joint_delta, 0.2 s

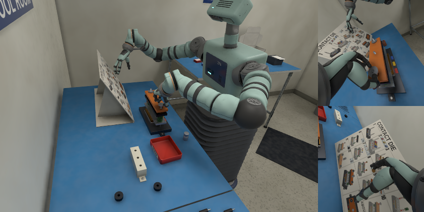R joints 50 55 -9 104 102 -106 35, 550 -261 189, 1 0 -100, 82 57 1, 81, tips 12 -11 103, 20 87 105, 6 90 105. L joints 78 66 -63 118 114 -62 22, 437 83 148, -18 -8 -98, -43 90 1, 14, tips 15 -21 91, 15 -56 92, 5 -38 53. Torso joints 203. Base. Camera 732 786 619, -32 -78 -53, -94 33 7

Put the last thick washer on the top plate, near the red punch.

Rt500500500i500502499m500500500 L498499499500498501500486t500495497i501507497m500500500 B500500500
